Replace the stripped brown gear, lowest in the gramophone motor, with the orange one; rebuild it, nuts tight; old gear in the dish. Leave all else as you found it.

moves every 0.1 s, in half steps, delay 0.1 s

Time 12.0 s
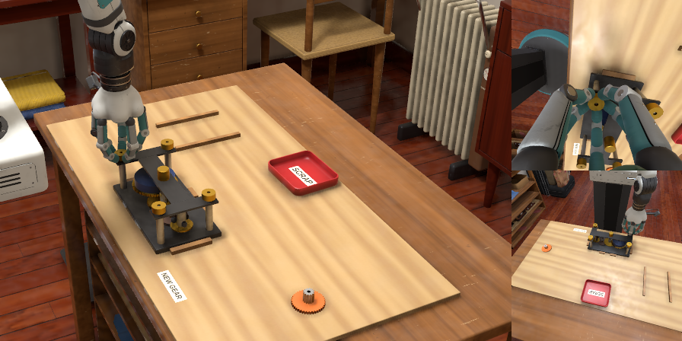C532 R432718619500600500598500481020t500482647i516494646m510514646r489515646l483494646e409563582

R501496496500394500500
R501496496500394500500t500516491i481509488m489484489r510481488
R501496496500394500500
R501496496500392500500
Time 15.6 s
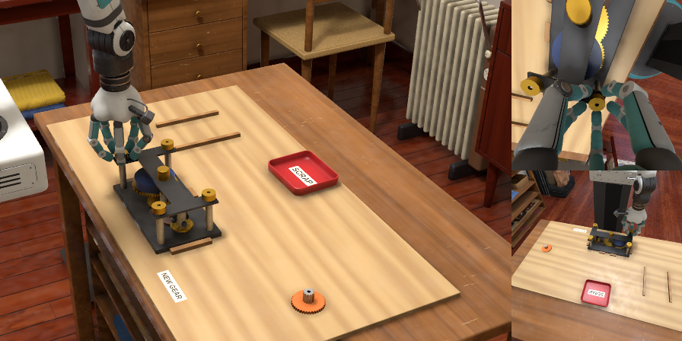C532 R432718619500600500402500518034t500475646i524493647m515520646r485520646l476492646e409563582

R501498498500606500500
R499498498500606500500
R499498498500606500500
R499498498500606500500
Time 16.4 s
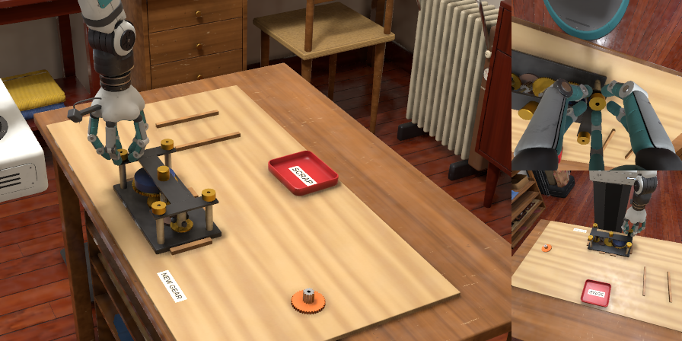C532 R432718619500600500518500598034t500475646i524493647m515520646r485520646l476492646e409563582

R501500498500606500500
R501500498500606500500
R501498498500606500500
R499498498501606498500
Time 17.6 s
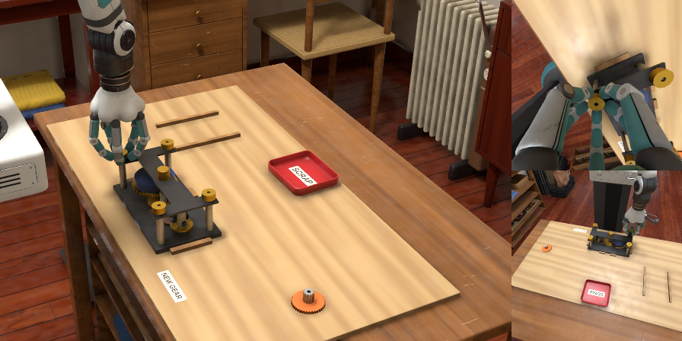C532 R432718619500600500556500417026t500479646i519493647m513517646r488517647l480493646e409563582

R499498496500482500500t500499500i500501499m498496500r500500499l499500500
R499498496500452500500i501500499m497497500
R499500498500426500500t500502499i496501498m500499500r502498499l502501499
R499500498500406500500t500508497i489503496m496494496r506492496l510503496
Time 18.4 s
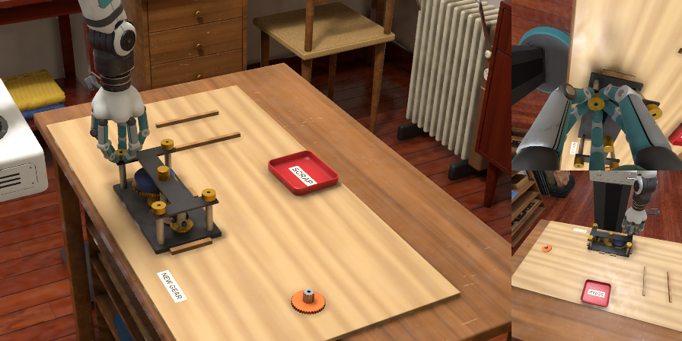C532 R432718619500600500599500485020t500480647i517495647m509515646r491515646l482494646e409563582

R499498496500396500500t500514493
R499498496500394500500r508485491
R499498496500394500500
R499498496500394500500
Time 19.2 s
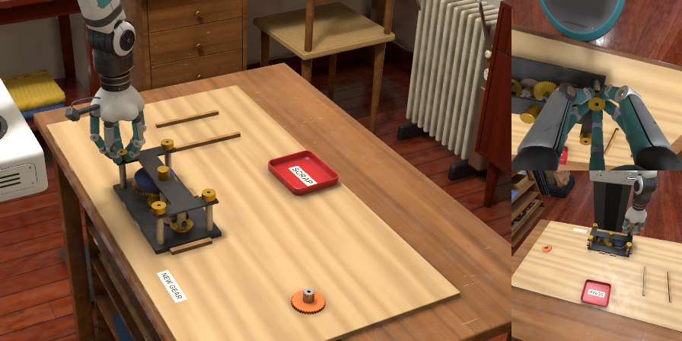C532 R432718619500600500516500599020t500481647i517495647m510515646r491515646l483495646e409563582

R501498496500394500500
R501498496500394500500m493483490l516504491
R501498496500396500500
R501498496500396500500
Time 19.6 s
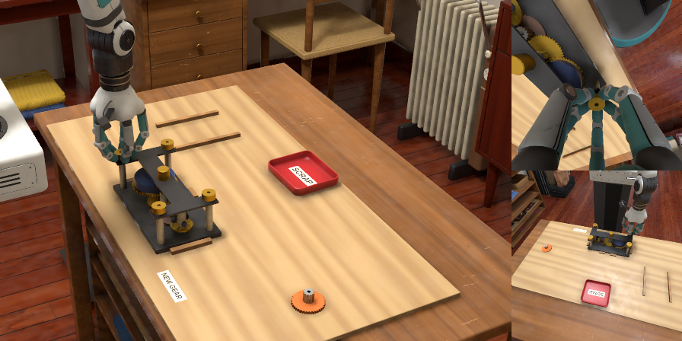C532 R432718619500600500441500581021t500481647i517495647m510515646r491515646l483495646e409563582

R501498496500394500500
R501498496502394501500m493482489r507484490
R501498496502394501500
R501498496500396500500
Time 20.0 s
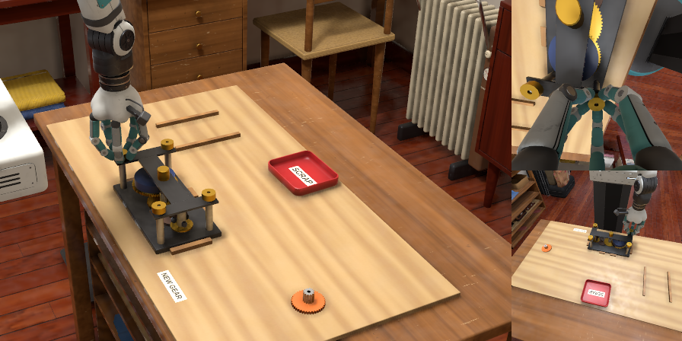C532 R432718619500600500401500516020t500481647i517495647m510515646r490515646l482495646e409563582

R501498498500396500500t500513493i482505489m492484490
R501498498500404500500t500506497i491503496m497492496r504492496l508502496
R501498498500420500500t500501500i500501500m500500501r500501500l500501500
R501498498500448500500t500499500i501500500m501500500l499500500
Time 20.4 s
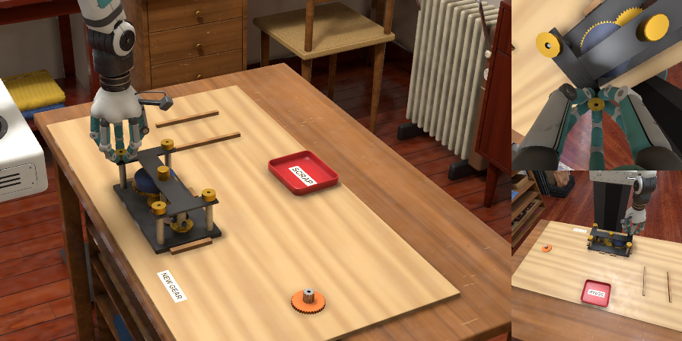C532 R432718619500600500417500444021t500481647i517495647m509515646r490515646l482494646e409563582

R501498498502476501500m501500500r500501500
Rt500499499i500499499m501500499l500500499
Rt500499499i501499499m502501499r499501499l499500499
Rt500495499i505497499m504503499r497504499l496499499
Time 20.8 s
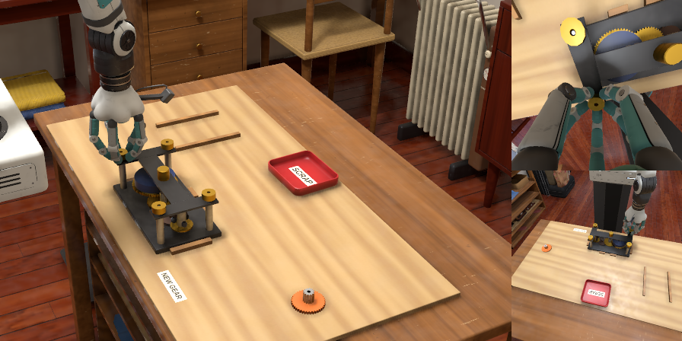C532 R432717619500600500433500426025t500479647i518495647m510517647r489517647l480494647e409563581

Rt500496500i506497500m505504500r496505500l495498500
Ri505498500m503503500r497503500l496498500
R501498498500512500500r499501501l499499501
R501498498500536500500
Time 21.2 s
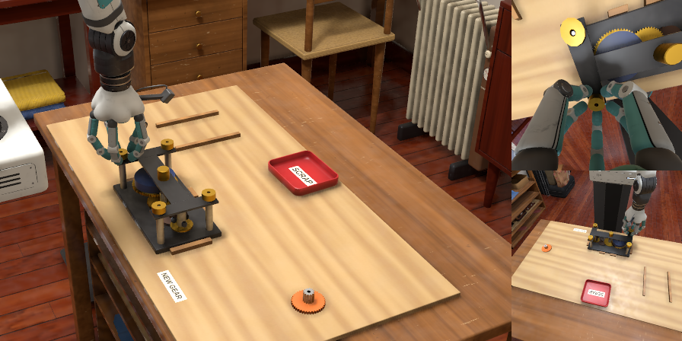C532 R432717619500600500433500426034t500475646i523492646m514520646r486521646l476493646e409563581

R499500498500564500500
R499500498500586500500
R499498498498596499500
R499498498498600499500
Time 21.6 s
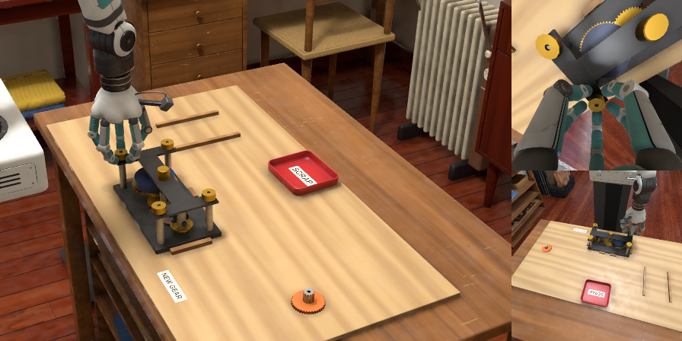C532 R432718619500600500408500461034t500475647i524492646m514521646r486521647l476492647e409563582

R499498498501602498500
R501498498501606498500
R501498498500608500500
R501500498500608500500
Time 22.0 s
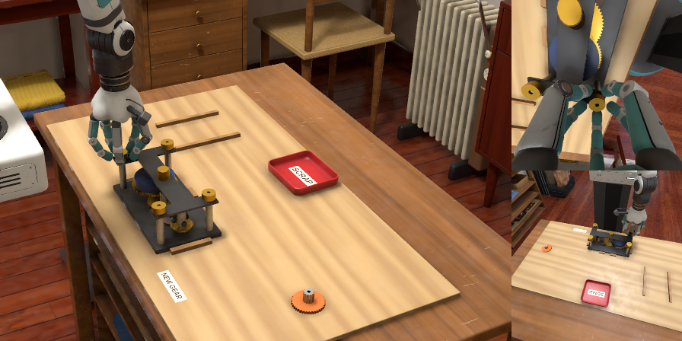C532 R432717619501600500406501535034t500475647i524492646m514521646r486520647l476492647e409563582

R499500496500606500500
R499498498500606500500
R499498498500608500500
R499498498500608500500
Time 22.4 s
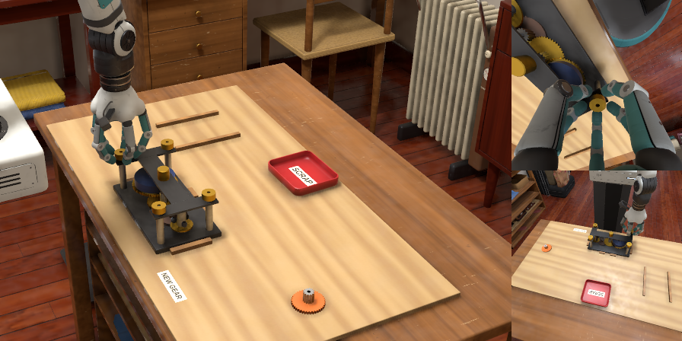C532 R432718619500600499460500591034t500475647i524492646m514521646r486520647l476492647e409563582

R501498498500608500500
R501498498501608498500
R499498498501606498500
R499498498500606500500
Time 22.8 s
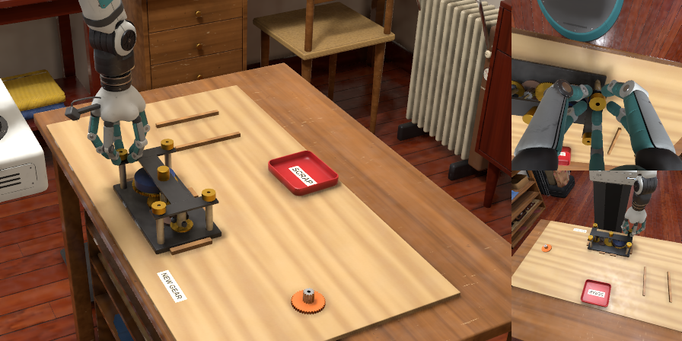C532 R432718619500600499538500592034t500475647i524492646m514521646r486520647l476492647e409563582

R499498498500608500500
R501498498500608500500
R501498498502606501500
R499498498502608501500
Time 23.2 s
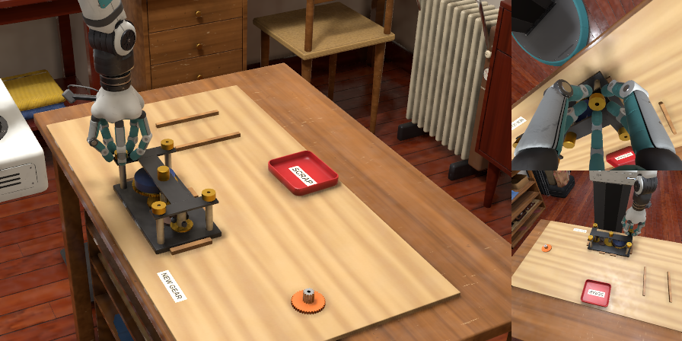C532 R432718619500600499593501538034t500475647i524492646m514521646r486520647l476492647e409563582

R499498498500608500500
R499498498500606500500t500502500i499500501m500499501r501498500l503501500
R499500498501606498500t500505500i496501501m498497501r503496500l505502500
R499498498500604500500i496501500m498496500r503495500l505502500
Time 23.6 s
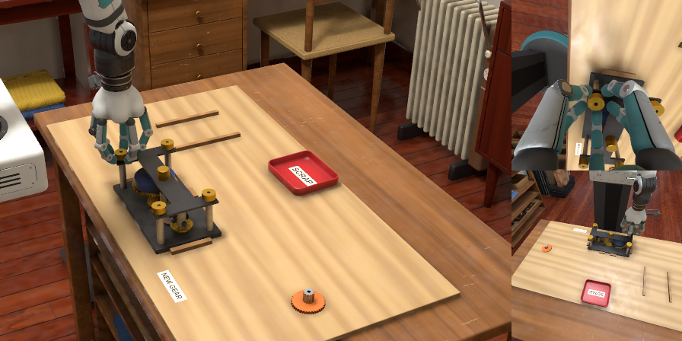C532 R432718619499600500592501460034t500475647i524492646m514521646r486520647l477492647e409563582

R499498498500592500500t500505500i494502500m497495500r503495500l506502500
R501498496500572500500t500505500i494502500m497495500r503495500l506502500
R501498498500538500500t500500499i495502500m497496500r500499500l501500500
R501498498500506500500t500499499i499501499m496495499
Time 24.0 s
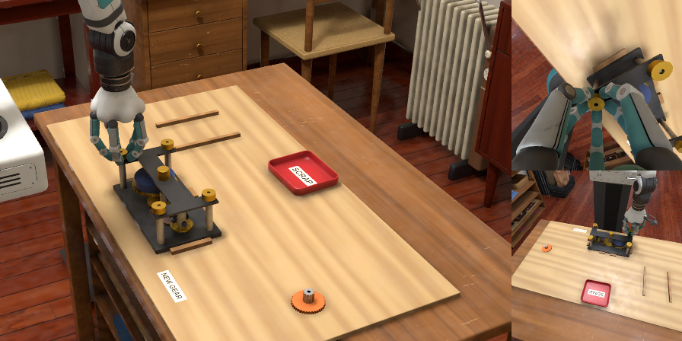C532 R432718619500600500551500414025t500480647i520493647m512517647r489516647l481494648e409563582

R501500498500472500500t500503499i496502498m499498499r502497498l505500498
R499500498500444500500t500508497i490503495m496493496r507491495l513503494
R499498498500418500500t500512495i485505492m493489492r510487492l518506491
R499498498500400500500i484504492m492488492
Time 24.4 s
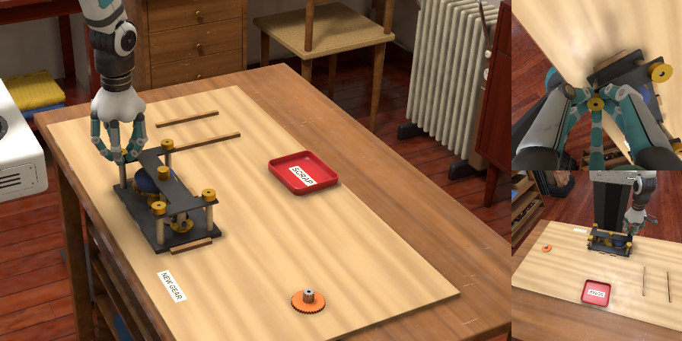C532 R432718619499600500560500420022t500480647i518494647m510514647r489515647l481494648e409563582

R501498498500394500500t500512494i483505490m491487491r509486491l518506490
R499498498502394501500t500514493i480506489m490485490r511484490l520507489
R499498496502394501500i480506488m489485489r511483489l521507487
R499498496500392500500
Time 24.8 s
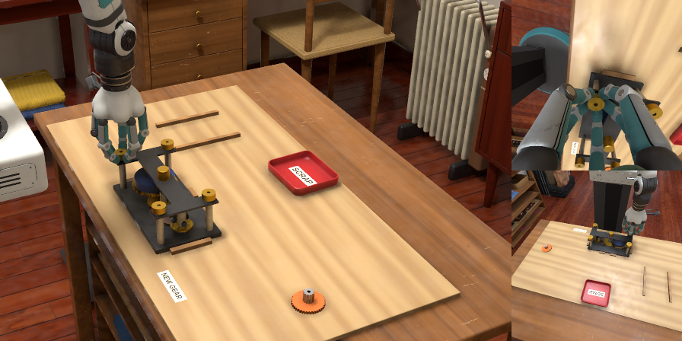C532 R432718619500600500599500483020t500481647i518494647m510514646r490515647l482495648e409563582

R499498496500392500500l521507488
R499498496500392500500
R501498496500392500500
R501498496500392500500
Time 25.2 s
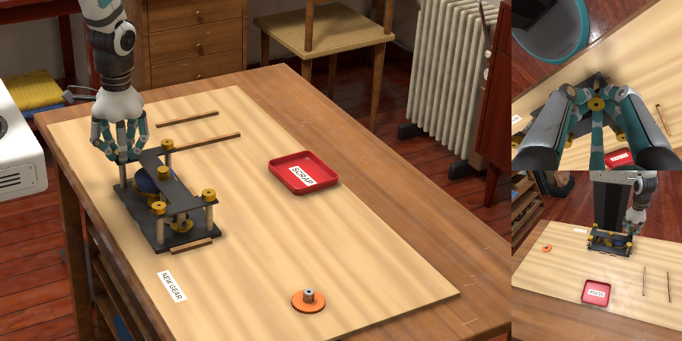C532 R432718619500600500586500551020t500481647i518494647m510514646r490515647l483495647e409563582

R501498496500394500500
R501498496500394500500
R501498496500392500500
R501498496500392500500
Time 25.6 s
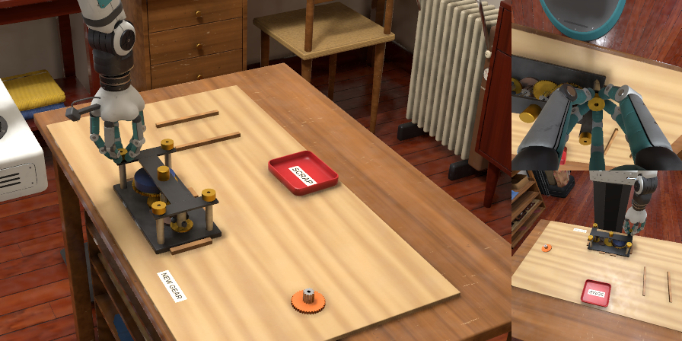C532 R432718619500600500524500597020t500481647i518494647m510514647r491515647l483496647e409563582

R501498496500394500500
R501498496500394500500
R503498497500392500500t500514493m490485490r509482489l520506488
R503498497500392500500
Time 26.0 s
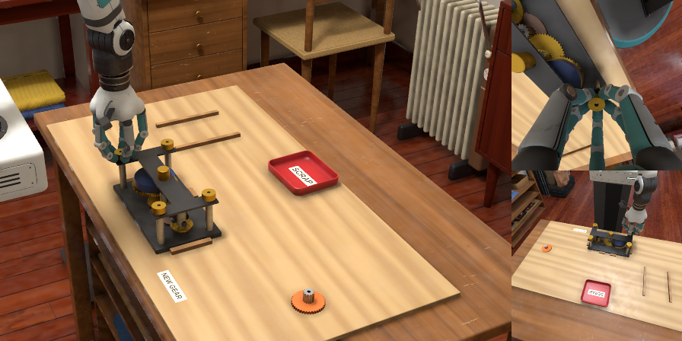C532 R432718619500600500439500580020t500482646i518495647m510514647r491516647l483496648e409563582

R503498497500392500500
R503498497500394500500
R503498497500394500500
R503498497500392500500
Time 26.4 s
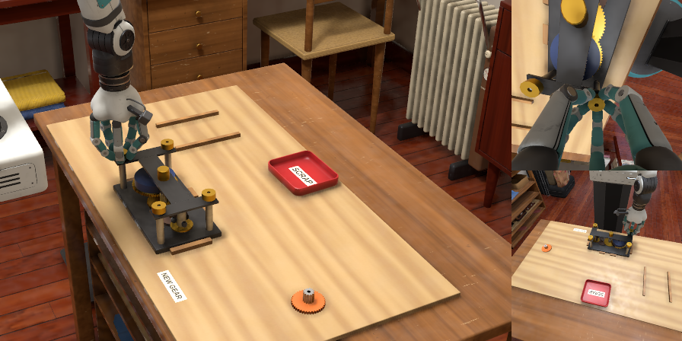C532 R432718619500600500401500512020t500482647i517495647m510515647r490516647l482496648e409563582

R502498499500394500500t501511494i484505491m492487491r508485491l517504490
R501498498500408500500t500504498i494502497m497495497r503494497l507502497
R501498498502426501500t500499500i501500500m501500500r501500500l500501500
R501498498502456501500m501500500r500501500l499500500
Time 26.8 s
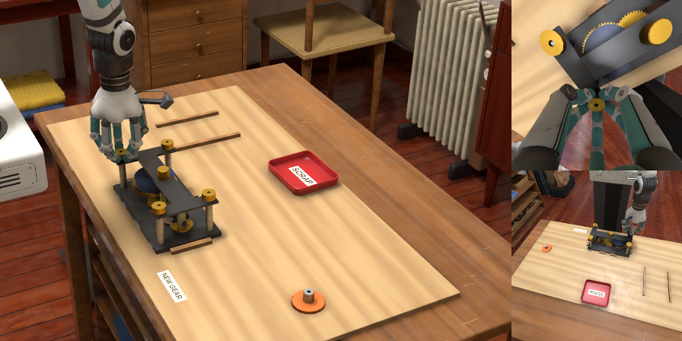C532 R432717619500600500419500441021t500482647i518495647m509515647r489516647l482496648e409563582

R501498498500484500500t500499500i501499500m501500500
Rm501500499r500500499l500500499
Rt500498499i502499499m502502499r499502499l498499499
Rt500494500i505498500m504505500r496504499l494497499
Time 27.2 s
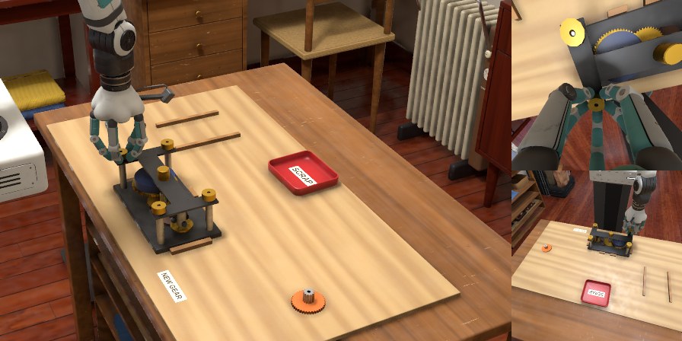C532 R432717619500600500433500426025t500480647i519495647m511516647r489518648l480495648e409563582

Rm504505500r496504499l494497499
Rt500497500i503498500m503503500r497502499l497498499
R499498496500512500500r499500500
R499498496500538500500
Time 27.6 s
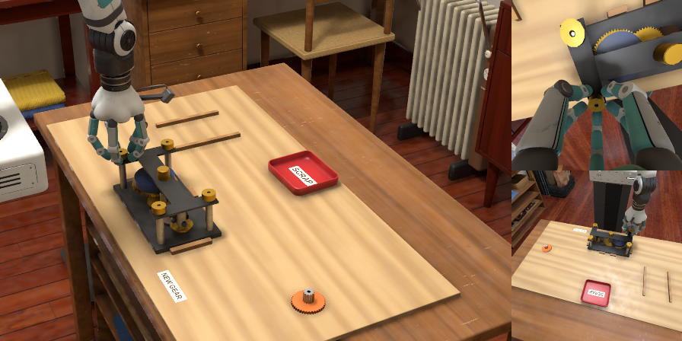C532 R432717619500600500433500426035t500475647i523493647m514521647r485521646l475493647e409563582

R501498498500566500500
R501500498501588498500l501500500
R499500498501598498500m500499500
R499498498500604500500
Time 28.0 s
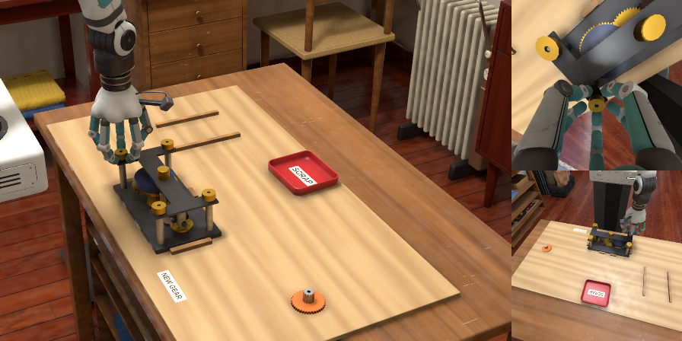C532 R432717619500600500407500462035t500475646i523492647m515521646r485521647l476493646e409563582

R499498498500604500500
R499498498500604500500
R499498498500604500500
R501498498500606500500
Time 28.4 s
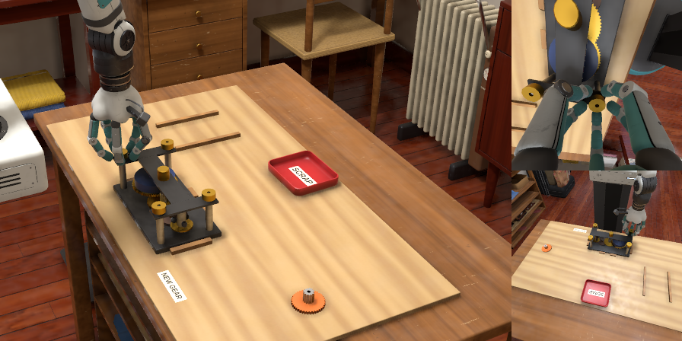C532 R432718619500600500407500537034t500475646i523492647m515520646r485521647l476493646e409563582

R501498498500606500500
R499498498500604500500
R499498498500604500500
R499498498500604500500
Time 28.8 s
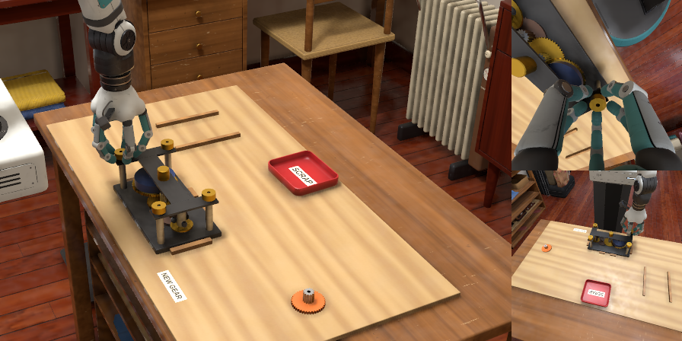C532 R432717619500600500461500592034t500475646i523492647m515520646r485521647l476493646e409563582

R501498498500604500500
R501498498500606500500
R499498498501606498500
R499500498501604498500
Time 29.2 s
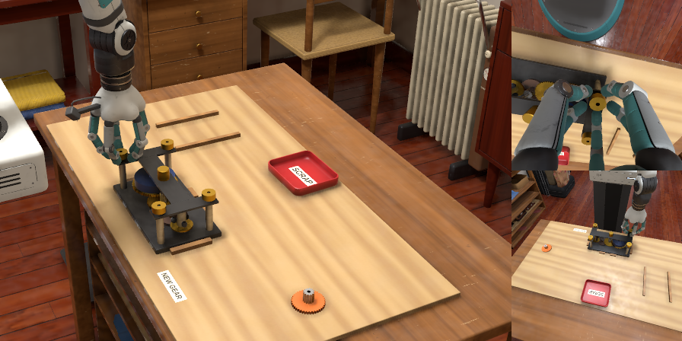C532 R432717619500600499537501593034t500475646i523492647m515520646r485521647l476493646e409563582

R499498498500604500500
R501498498500604500500
R501498498500604500500
R499498498502604501500
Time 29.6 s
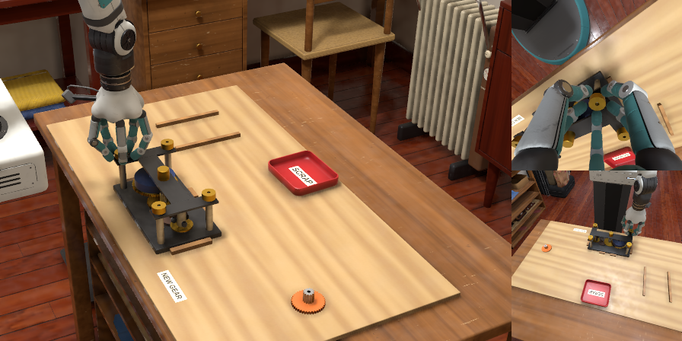C532 R432717619500600499591500541034t500475646i523492647m515520646r485521647l476493646e409563582

R499498498502606499500
R499498498500606500500t500503500i497501500m498498500r502497500l503500500
R499498498500604500500t500505500i495502500m497497500r503496500l504501500
R501498498500598500500m497497500r503496500l504501500
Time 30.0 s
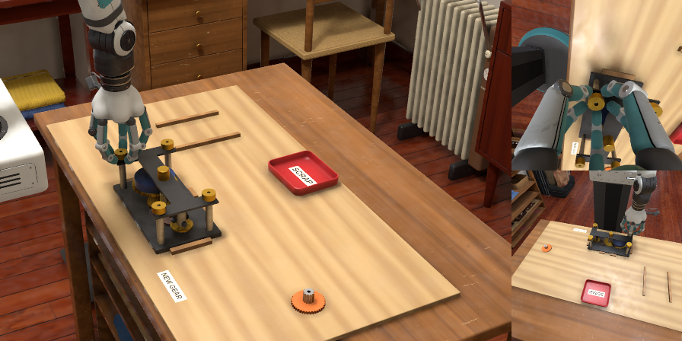C532 R432717619500600500593500464034t500476646i523492647m515520646r485520647l477493646e409563582

R499498498500584500500t500505500i495502500m497496500r503496500l504501500
R499500496500560500500t500499500i495502500m497496500r503496500l504501500
R499500496500528500500i499500500m497496500r503495500l500499500
R501498498500496500500m497496500r504495500l500499500
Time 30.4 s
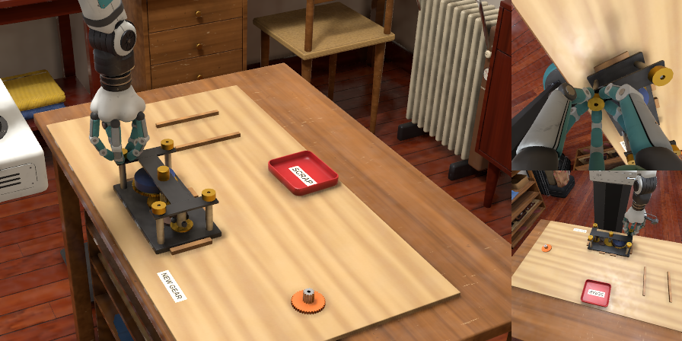C532 R432717619499600500559500419025t500480647i519494647m512516647r488516647l480494647e409563582

R501498498500464500500t500508497i489504494m495493495r506492495l510503495
R498498499500436500500t500517492i477508486m488484487r513483486l522507487
R498498499500414500500t500524486i467510476m482476477r519475476l531510478
R499498498502400501500t500523486m482475477r519475476
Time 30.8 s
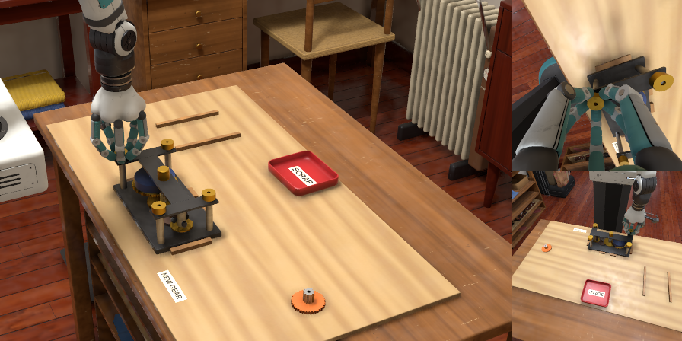C532 R432718618499600500573500431020t500480646i518495647m510514646r489513647l482494646e409563582

R499496498502396501500m483476478
R499496498500396500500m483476479r520476477
R499496496500396500500
R499496496500396500500i468507477
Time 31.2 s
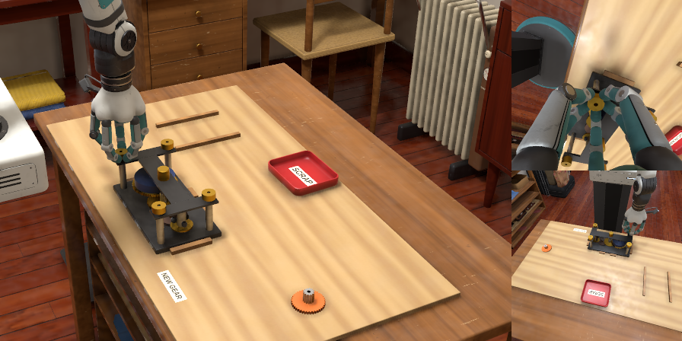C532 R432718619500600500600500500018t500481646i517496646m509513645r489512646l483495646e409563582

R499496496500396500500
R499496496500394500500
R499496496500394500500
R500496494500396500500
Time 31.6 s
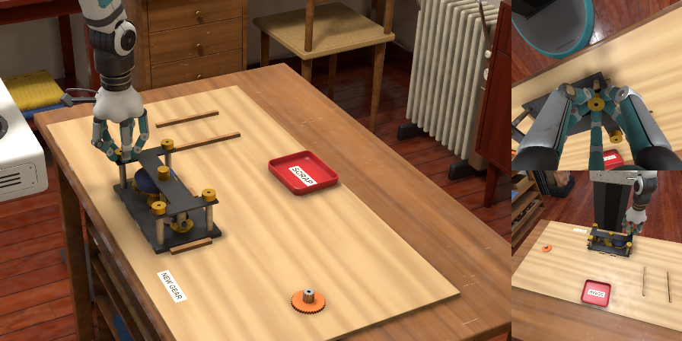C532 R432718619500600500578500563018t500481646i517496646m510513645r490513646l483495646e409563582

R500496494500396500500m482477479r520477478l529507480
R500496494500396500500
R502496494500396500500
R502496494500396500500
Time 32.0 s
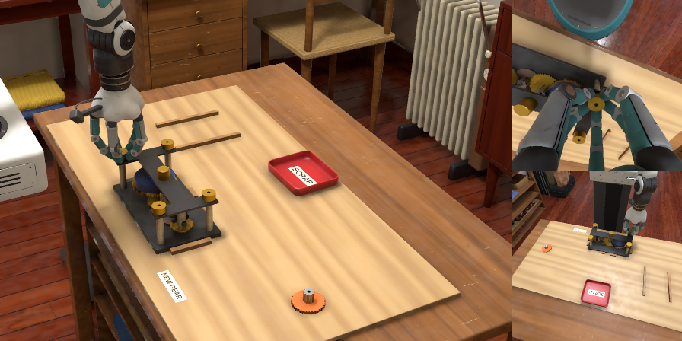C532 R432718619500600500502500600019t500482646i517496646m510513646r490513646l483496646e409563582

R502496494500396500500
R502496494500396500500
R502496494500396500500
R504496495500396500500
